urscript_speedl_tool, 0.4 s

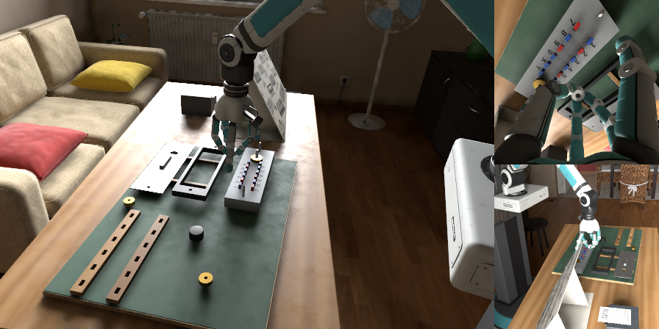R -9 483 852, 0 100 0, -92 0 39, 17, tips 0 -14 147, 91 -30 144, 11 15 148, -9 13 146, -90 -29 145. Base. Camera 591, 3 53 85, 100 -5 0

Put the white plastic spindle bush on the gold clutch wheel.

speedl(in_tool([-0.169, -0.078, 0.014, 0.00, 0.00, 0.23]), a=5)
rq_move(252)
set_thumb([0.000, 0.003, -0.002])
set_index([0.000, 0.000, 0.000])
set_middle([-0.003, -0.003, -0.002])
set_ring([0.000, 0.000, 0.000])
set_little([0.000, 0.000, 0.000])
set_base([0.000, 0.000, 0.000])
